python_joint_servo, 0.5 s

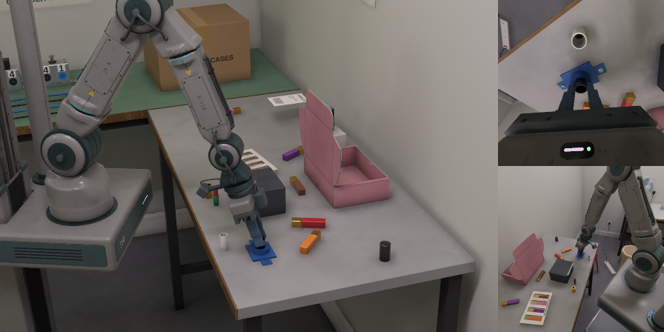R joints 5 27 2 134 -5 2 1, 479 -20 40, 29 0 -96, 0 100 0, 24. Torso joints 498. Base. Camera 690 -1487 941, -14 89 -44, 99 14 -4
arm.servo_j([0.086, 0.464, 0.035, 2.344, -0.083, 0.035, 0.022])
arm.gripper.move(0.024)
torso.move(0.498)
base.move(0.000, 0.000, 0.000)

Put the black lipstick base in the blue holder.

arm.servo_j([0.081, 0.479, 0.032, 2.343, -0.082, 0.022, 0.022])
arm.gripper.move(0.019)
